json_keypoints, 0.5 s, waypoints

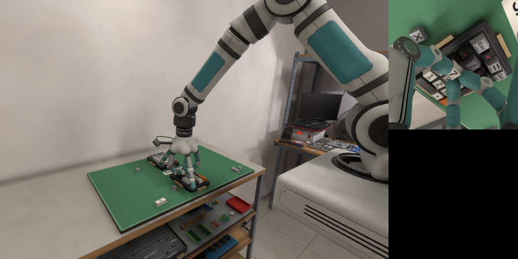R 532 201 52, 1 0 -100, 5 -100 0, 15, tips 0 -15 133, 102 -33 138, 9 12 133, -9 12 133, -103 -34 138. Base. Camera -27 583 415, 76 -58 -27, -60 -80 4
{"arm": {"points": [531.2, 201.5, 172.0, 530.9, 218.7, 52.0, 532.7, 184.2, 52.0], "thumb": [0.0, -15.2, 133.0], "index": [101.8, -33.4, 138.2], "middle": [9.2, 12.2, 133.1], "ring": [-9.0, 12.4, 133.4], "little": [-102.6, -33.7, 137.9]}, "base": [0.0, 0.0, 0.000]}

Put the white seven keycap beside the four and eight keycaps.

{"arm": {"points": [531.6, 202.0, 162.7, 531.8, 211.6, 42.7, 531.9, 191.6, 42.8], "thumb": [0.0, -13.0, 131.6], "index": [101.7, -33.4, 138.3], "middle": [8.7, 10.7, 132.6], "ring": [-8.5, 10.9, 132.9], "little": [-104.6, -34.2, 136.4]}}
